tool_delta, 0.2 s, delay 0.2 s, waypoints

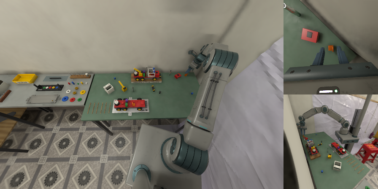R 420 616 653, -17 97 15, 65 0 76, 34. Base. Camera 675, 1 84 54, 100 -1 0

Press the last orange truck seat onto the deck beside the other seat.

R498499511501500499500 B500500500
